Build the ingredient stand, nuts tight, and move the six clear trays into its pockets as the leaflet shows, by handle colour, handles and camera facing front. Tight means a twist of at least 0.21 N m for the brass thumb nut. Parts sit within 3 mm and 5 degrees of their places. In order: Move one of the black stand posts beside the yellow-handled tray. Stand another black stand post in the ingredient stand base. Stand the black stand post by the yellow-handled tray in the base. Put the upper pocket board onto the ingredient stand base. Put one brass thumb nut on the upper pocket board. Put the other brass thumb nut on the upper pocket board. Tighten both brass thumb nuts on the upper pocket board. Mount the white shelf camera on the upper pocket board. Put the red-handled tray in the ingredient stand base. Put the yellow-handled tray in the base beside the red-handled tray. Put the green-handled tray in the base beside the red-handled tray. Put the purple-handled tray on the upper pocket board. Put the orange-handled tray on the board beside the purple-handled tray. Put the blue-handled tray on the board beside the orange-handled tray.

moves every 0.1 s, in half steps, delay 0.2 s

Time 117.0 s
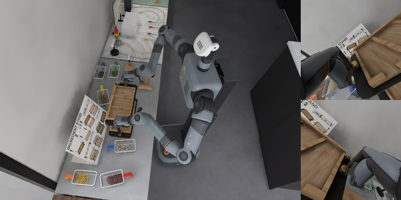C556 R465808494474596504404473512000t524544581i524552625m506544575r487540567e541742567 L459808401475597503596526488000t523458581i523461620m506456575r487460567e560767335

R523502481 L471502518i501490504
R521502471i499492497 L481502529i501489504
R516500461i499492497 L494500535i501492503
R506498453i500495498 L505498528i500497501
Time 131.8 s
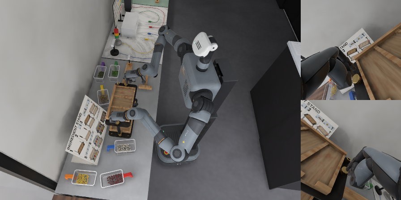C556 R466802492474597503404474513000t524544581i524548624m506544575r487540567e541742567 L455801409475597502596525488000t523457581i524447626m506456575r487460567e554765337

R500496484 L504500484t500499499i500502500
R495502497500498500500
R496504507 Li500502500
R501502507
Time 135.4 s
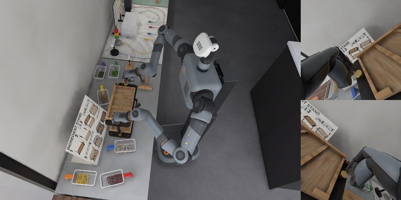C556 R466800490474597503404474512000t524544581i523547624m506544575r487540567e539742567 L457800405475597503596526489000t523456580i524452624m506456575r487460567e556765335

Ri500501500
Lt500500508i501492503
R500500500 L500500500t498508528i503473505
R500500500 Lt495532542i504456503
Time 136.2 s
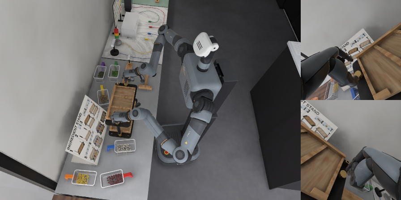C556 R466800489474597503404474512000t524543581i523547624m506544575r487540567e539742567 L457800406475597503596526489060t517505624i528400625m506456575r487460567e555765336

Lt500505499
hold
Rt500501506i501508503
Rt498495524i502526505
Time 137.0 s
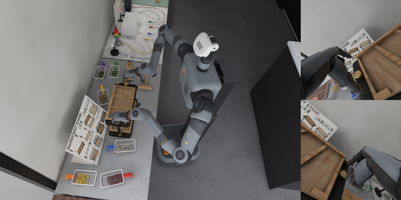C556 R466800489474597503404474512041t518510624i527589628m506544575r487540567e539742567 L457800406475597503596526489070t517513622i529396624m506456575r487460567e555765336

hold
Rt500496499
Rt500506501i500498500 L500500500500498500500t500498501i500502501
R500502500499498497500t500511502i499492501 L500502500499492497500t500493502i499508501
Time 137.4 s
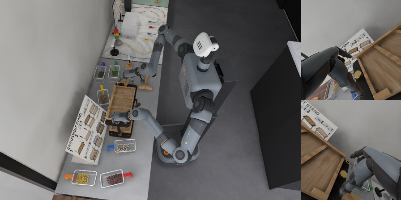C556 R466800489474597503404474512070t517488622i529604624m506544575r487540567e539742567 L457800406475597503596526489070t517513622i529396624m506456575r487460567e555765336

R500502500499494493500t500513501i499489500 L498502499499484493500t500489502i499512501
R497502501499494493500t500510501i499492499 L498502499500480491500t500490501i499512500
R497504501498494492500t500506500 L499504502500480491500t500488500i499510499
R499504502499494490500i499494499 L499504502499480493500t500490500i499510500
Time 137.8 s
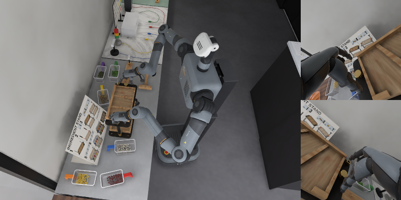C556 R466801489478597502403478509051t517500625i528591626m506544575r487540567e539741567 L457800405479598500598521498054t517503624i528408625m506456575r487460567e553766338

R500502500500492491500t500503498i499490500 L500504500499480493500t500490500i499511500
R498502499499494493500t500508499i499488500 L500504500500480491500t500489500i499512500
R498502499499494493500t500511500i499488500 L500504500500478491500t500490500i499510500
R500504500500494491500t500511500i500495500 L500504500500478491500t500492500i500505500
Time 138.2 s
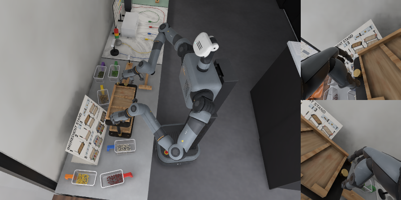C556 R466802489484599501401484504040t517506624i527581625m506544575r487540567e539738567 L457802405485599498598515514035t517490624i526422625m506456575r487460567e549769342

R499504502500494491500t500510500i500495500 L500504500500480491500t500493500i500503500e481502517
R499502502500494491500t500508500i500497500 L498502499502480492500t500497499i499509498m500500499r500500499
R498502499499494490500t500499500i499494499 L500504500502480492500t500501500i500501500r500499500
R498504499498494492500t500498500i500499500 L500506500502480492500t500498500r500499500
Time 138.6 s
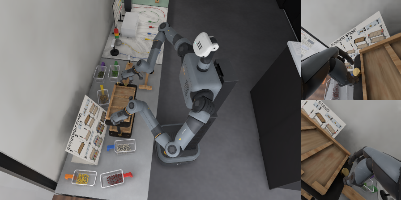C556 R466803489491600501400491499024t517519624i526573625m506544575r487540567e539737567 L457802405492600497595509529022t517481624i526429625m506456575r487460567e545770346

R498504499499494493500t500499500i500499500 L500504500502480492500r500500501
R500502500500494491500t500507499i499495499m500500499r500500499 L498502499504480493500m500500501
R500502500500494491500t500502500i500501500m500499500r500501500 L498502499504480493500r500501500
R498502499500496496500t500502500r500500501 L500504500501488494500
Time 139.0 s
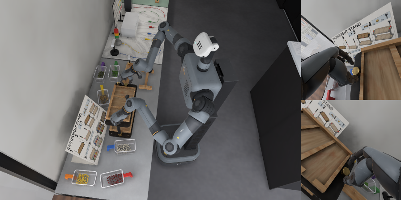C556 R466803489498600500400498495022t517519624i526570625m506544575r487540567e538735567 L457803405498600499590502544021t517480624i526428625m506456575r487460567e542772351

Rm500500501r500500501 L500502500501496498500
hold
hold
hold
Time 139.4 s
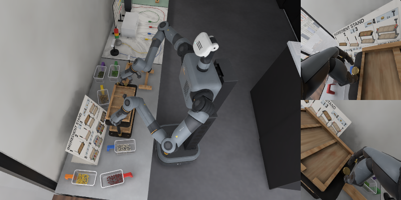C556 R466804489500600500400500493021t517520624i526572625m506544575r487540567e538735567 L457804405500600500587500549021t517479624i526428625m506456575r487460567e541773353

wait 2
R501498498 L501500498
hold
L501500498
hold
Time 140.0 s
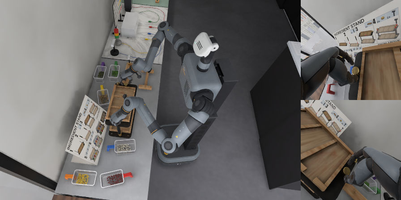C556 R466803489499600500400499493021t517520624i526572625m506544575r487540567e538735567 L457804405500600500587500549021t517479624i526428625m506456575r487460567e541773352

hold
R501506503 L499506502
R500510504 L499510502
R498516503 L500514500
R499518502 L500518500
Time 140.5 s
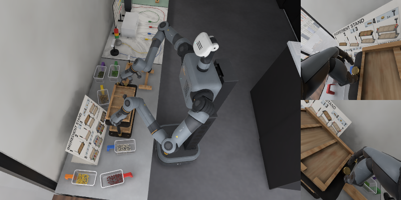C556 R466805490500600500400500493021t517520624i526572625m506544575r487540567e538736567 L457805405500600500587500549021t517479624i526428625m506456575r487460567e541773353

R500516500 L500518500
R500514500 L500512500
L500506500
hold
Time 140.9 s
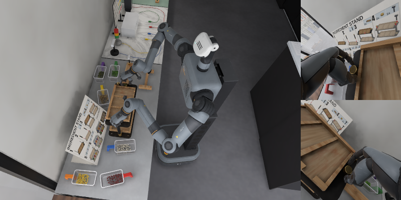C556 R466808490500600500400500493021t517520624i526572625m506544575r487540567e538738567 L457808405500600500587500549020t517479624i526428625m506456575r487460567e542774353

hold
Rt500503500i500497500 Lt500497500i500503500
Rt500505500i500495500 Lt500495500i499506500
Rt500505500 Lt500495500
Rt500505500i500495500 Lt500495500i499506500
Rt500504500i500495500 Lt500500499i499506500
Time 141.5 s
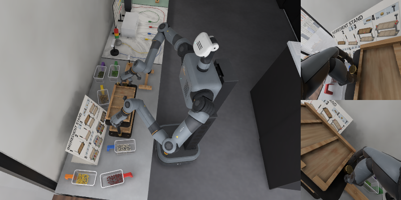C556 R466808490499600500400499493016t517524624i525569625m506544575r487540567e538738567 L457809405500600500587500549015t517476624i525432625m506456575r487460567e542774353

Rt500504500i500500499 Lt502486496i499515495m500500498r500500499
Rt501511497i499488496m500500498r500500498 Lt503470489i497528487m500500497r500500497
R502502501t503525491i498475490m500500497r500500497 Lt505459482i497538478
Rt504535484i497465483 Lm500500497r500500497
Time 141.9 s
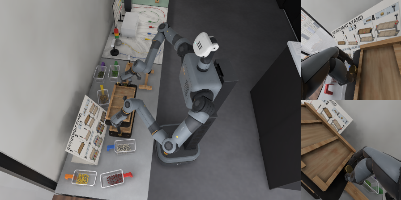C556 R466808489500600500400500493012t517527624i525567624m506544575r487540567e538738567 L457809405500600500587500549011t516473623i525436625m506456574r487460566e542774353

Rt505534485m500500497r500500497 Lt508460482i497537479m500500497r500500497
Rt507536483i497464481m500500497r500500497 Lm500500497r500500497
Rt509536483i497463480m500500497r500500497 Lt510461482m500500497r500500497
Rm500500497r500500497
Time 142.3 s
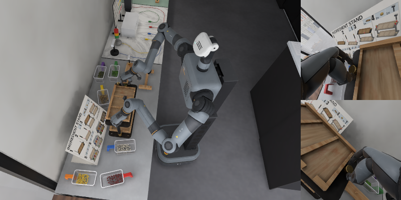C556 R466809489499600500400499493008t514530623i525565624m506544571r487540563e538738567 L457809405500600500587500549009t513471623i525437625m506456570r487460562e542774353

Rm500500497r500500497 Li497538478m500500497r500500497
hold
Rm500500497r500501497 Lt511461482m500500497r500499498
R501498503501508498500 L501498498498508499500
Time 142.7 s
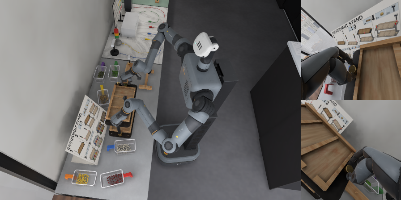C556 R466809489499600500400499493008t514530623i525565624m506544567r487540559e538738567 L457809405500600500587500549009t513471623i525437625m506456566r487460558e542774353

R501498503500514500500 L501498498498516499500
R501500503502518501500t510536483m500501498r500501499 L501498498500518500500m500499498r500499499
R501498503502518501500 L501498498500518500500e506488481
R501498503500518500500 L500498500500518500500
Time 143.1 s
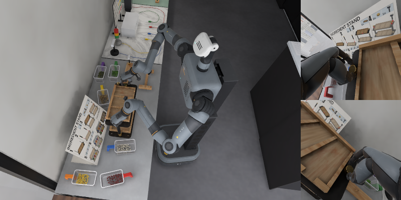C556 R466809489499600500400499501008t512530622i525565624m506544565r487542557e537740566 L457809405500600499591500541009t515472623i525437625m506456564r487459557e543773351

R501498503500520500500 L500498500500518500500
R501498505501520498500 L500498500500518500500
R501498505503518499500t513536483r500501500 L500498500500518500500
R501500505502514501500 L500498500500514500500
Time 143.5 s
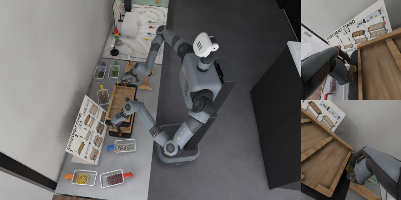C556 R466809489500600500401500516008t512530622i525565624m506545564r487542557e535743564 L456809404500600499596500527010t518472623i525437625m506455563r487458557e544771348

R501500505500510500500 L501498503502510501500
R501498505500508500500 L501498503502508501500
R501498503500506500500 L499498502500506500500
R502500501500506500500 L500498500500506500500
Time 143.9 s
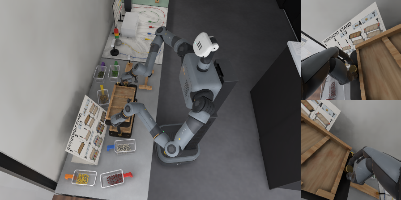C556 R466809489499600500403499523009t513530623i525565624m506545564r486543557e534744563 L456809405500600500598500521010t519473623i525437625m506455563r487458557e545770346

R502498501500506500500 L501498503500508500500t504460481r500499500
R501498503501506498500t513536482e493498496 L501498503500508500500
R502500501501508498500e491498495 L501498503500508500500
R502498501500508500500 L501498503500508500500
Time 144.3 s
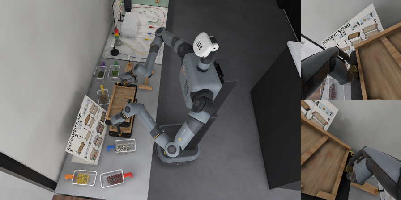C556 R466809489500600500404500527008t513530622i525564624m506545564r486543557e533745563 L456809405501600500599500517010t519473623i525437625m506455563r486457557e546770346

R502498501500506500500 L501498503500508500500
R503498502500506500500 L501498503500508500500t503460481i497537479
R503498502500506500500 L500498500502508501500
R502500501500498500500t514536483 L502498501500498500500
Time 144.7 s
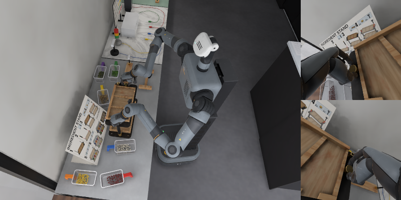C556 R466809489499600500405499531008t513530622i525565624m506545564r486543557e532745562 L456809405501600499599499512010t519473623i525437625m506455563r486457557e546769345

hold
hold
hold
hold
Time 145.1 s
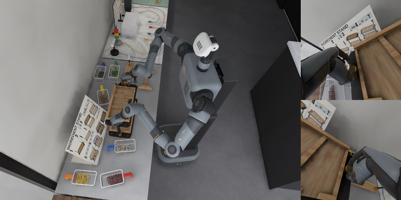C556 R466809489499600500405499530009t514530623i525565624m506545564r486543557e533745562 L456809405501600499599499514010t518472623i525437625m506455563r486457557e546769345

R502498501500508500500
R503498502501514498500t514537482
R502498501501516498500
R503498499500518500500 Lt503460481
R503498499500518500500
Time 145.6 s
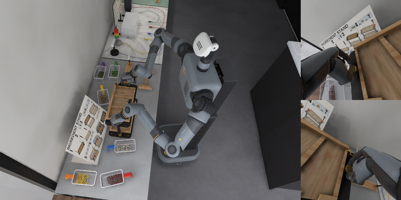C556 R466809490500600501407500536009t515530623i525565624m506545564r486543557e531747561 L456809405501600499599499514010t518472623i525437625m506455563r486457557e546769345

R503498499500516500500
R503498499500516500500
R503498499500516500500
hold
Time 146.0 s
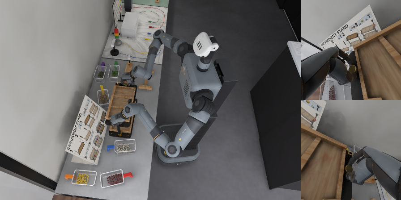C556 R466809490500600500412500548009t515530623i525565624m506545564r486543557e530749559 L456809405501600499599499514010t516472623i525437625m506455563r486457557e546769345

hold
R503498499500498500500t511528489i498470486 L501498498500498500500t503469488i497529486
R503498499498494499500t504510498i499489497 L501498498500496500500t501489498i499511497
R502498501498492499500t500499500i500501500 L501498498500494500500t500501500i500499500
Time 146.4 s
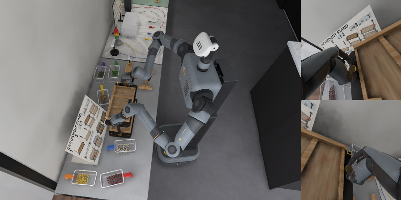C556 R466809490500600501414499551009t515530623i525565624m506545564r486543557e529750558 L456809405501600499599499515010t516472623i525437625m506455563r486457557e546770345

R503498499500492500500t500499500i500501500 L503500499500492500500t500501500i500499500
R501498498500494500500t500499500i500502500 L503500499500494500500t500501500i500498500
R500500500500496500500t500498500i500501500 L501500498500496500500t500501500i500499500
Rt501493500i501504500m500500502r500499502 L500500500t500506500i500495500m500500502r500501501
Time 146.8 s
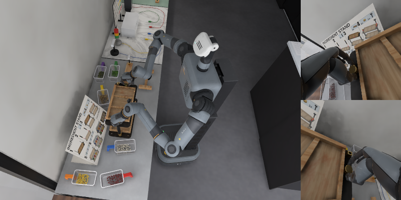C556 R466808490500600500411500545012t515528623i525568625m506545564r486543557e530749559 L456809405501600499598500520014t516475624i525434625m506455563r486457557e545770346

Rt502492500i501506500m500499505r500499505 Li501493500m500501506r500501505
Rt501495500m500498507r500497507 Lt501504500i501495500m500502507r500501505
Rt501498500i500501500m500499507r500498507 Li500499500m500501507r500501505
Ri500498500m500500506 Lm500500506r500501505
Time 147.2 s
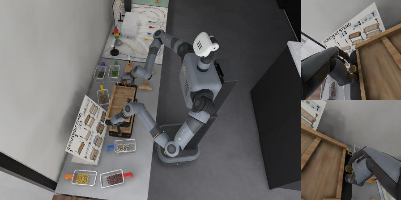C556 R466809490500600500410500544021t516521623i526573625m506544567r487542560e530748560 L456809405501600499598500521021t516479624i526428625m506456567r487459560e545770347

Rr500500503 Lt500499500r500501504
R500498500500498500500i500499500 Lr500500503
R500498500500496500500m500500501
R500500500500492500500 Lr500500501
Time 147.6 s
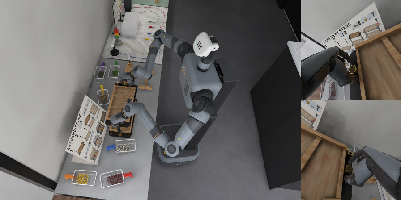C556 R466809490500600500410500544021t517520623i526572625m506544574r487540566e531748560 L456809405501600499598500521021t517480624i526429625m506457574r487460565e545770347

R500500500500484500500
R500500500500478500500
R500500500500472500500e513474517
R500500500500466500500
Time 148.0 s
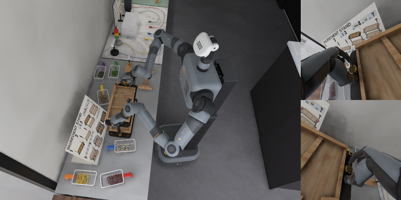C556 R466808489500600500407500536021t517520623i526572625m506544575r487540566e532746561 L456809405501600499598500521020t517479624i526429625m506456574r487460567e545770347

R500498500500464500500
R500498500498466499500
R499498502498470499500
R500500500500474500500
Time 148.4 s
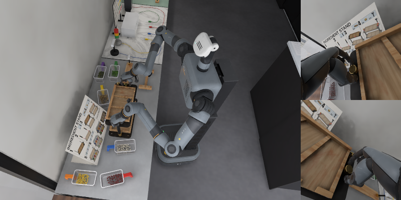C556 R466808489500600501401500511021t517520623i526572625m506544575r487540566e536741565 L456809405501600499598500521020t517479624i526429625m506456574r487460567e545771347

R498500499500482500500
R500502500500490500500
hold
R500500500
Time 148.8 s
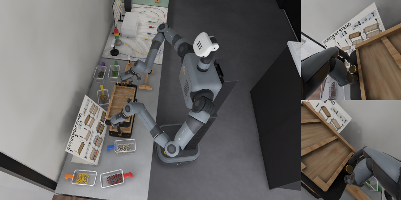C556 R466808490500600500400500494021t517520623i526572625m506544575r487540566e538738566 L456809405501600499598500521020t517479624i526429625m506456574r487460567e545770347

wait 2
Rt500502500i500498500
Rt500504500i499496500
hold
Rt500504500i499496500
Ri499496500
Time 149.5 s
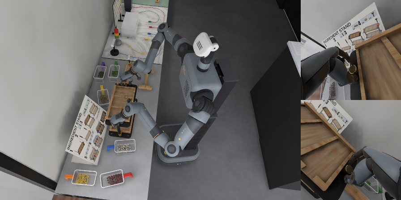C556 R466808490500600500400500493017t517523623i525568625m506544575r487540566e538738567 L456809405501600499598500521020t517479624i526429625m506456574r487460567e545771347

Rt500503500i500501500
Rt500503501i500501500
hold
Rt500504500
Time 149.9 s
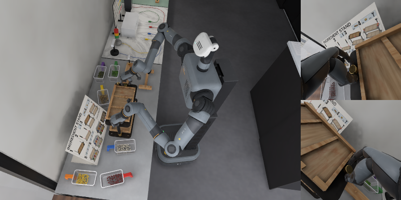C556 R466808489500600500400500493013t517526623i525568625m506544575r487540566e538738567 L456809405501600499598500521020t517479624i526429625m506456574r487460567e545771347

Rt500501500i500498500
Rt502516495i499484495m500500498r500500499
Rt504530488i498470487m500500497r500500497
Rt505540481i497462480
Rm500500497r500500497
Rm500500497r500500497
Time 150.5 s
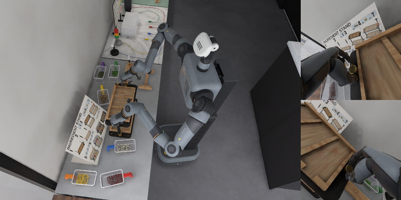C556 R466808489500600500400500494008t515530623i525566624m506544572r487540564e538738567 L456809405501600499598500521020t517479624i526429625m506456574r487460567e545771347

Rt508538481m500500497
Rm500500497r500500497
hold
R499500502500506500500i497463480m500500497r500501497
R499498502500514500500
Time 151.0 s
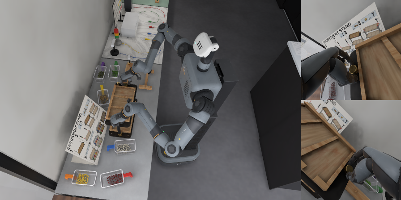C556 R466808489500600500400500494008t515531623i525566624m506544568r487540560e538738566 L457809405501600499598500521020t517479624i526429625m506456574r487460567e545770347

R499498502500516500500m500500497r500501498
R501500503500516500500
R501498503500518500500
R501498503500518500500t511537482m500501499r500501499
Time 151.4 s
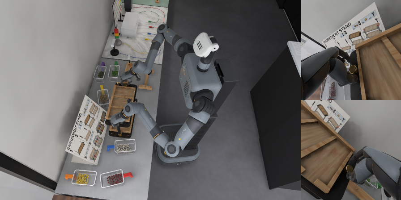C556 R466808489500600500400500504007t513531623i525565624m506544565r487541558e536741565 L456809404501600499598500521020t517479624i526429625m506456574r487460567e545771347

R500498504500518500500
R500498504500518500500
R500498504502518501500
R500498504502518501500
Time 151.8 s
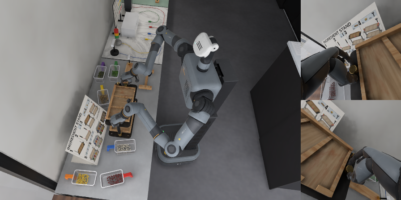C556 R466809489500600500401500517007t512532622i525565624m506545564r486542557e535743564 L456809404501600499598499521020t517479624i526429625m506456574r487460567e545771347

R501498505500520500500t514537481i497463480e487504490
R501498505500520500500
R501498505501520498500
R503498506501518498500t517537481 Li500499500
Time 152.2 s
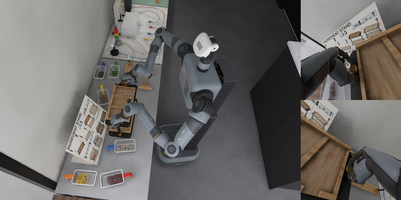C556 R466809489500600500405500530007t510532622i525565624m506545564r486542557e532745562 L456809404501600499598499521020t517479624i526429625m506456574r487460567e545770347

R503498506503514499500
R502498508502512501500
R502498508500510500500
R503498506501510498500t519538481
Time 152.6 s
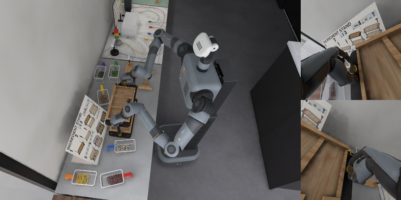C556 R466809489500600500408500539006t509532622i525565624m506545564r486542557e531747560 L456809404501600499598499521020t517479624i526428625m506456574r487460567e545770347

R503498506501510498500
R503498506500510500500
R503498506500510500500t520538481
R503498506501510498500
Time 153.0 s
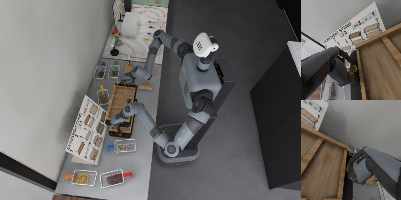C556 R466809489500600500410500543006t509532622i525565624m506545564r486542557e530748559 L456809404501600499598499521021t517479624i526428625m506456574r487460567e545770347

R503498506501510498500t521538480i498463479
R505498507502510501500
R505498507502510501500
R503498506501510498500
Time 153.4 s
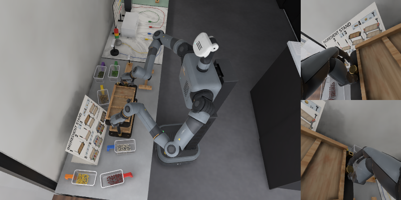C556 R466809489500600500412500547007t509532622i525565624m506545564r486542557e529749559 L456809404501600499598499521021t517479624i526428625m506456574r487460567e545770347

Rt521539480i498462479
hold
Li500501500
hold
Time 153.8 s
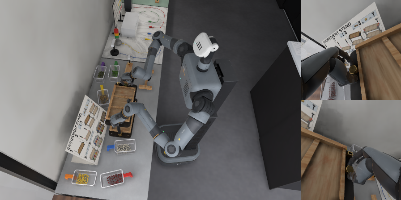C556 R466808489500600500413500550007t510531622i525565624m506545564r486542557e529750558 L456809404501600499598499521021t517479624i526428625m506456574r487460567e545770347

R502500501500500500500t521539479i498462479
hold
hold
Li500499500
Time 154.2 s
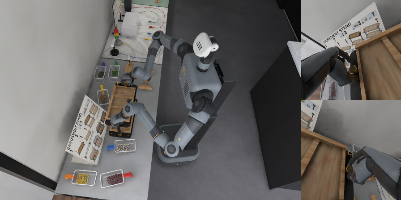C556 R466808489500600500413500549008t514531623i525565624m506545564r486542557e529750558 L456809405501600499598500521020t517479624i526429625m506456574r487460567e545770347

hold
Rt517539480i498463480 L501500498
R500500500500502500500t509520494i498481493
R501500503500500500500t500499500i500499500
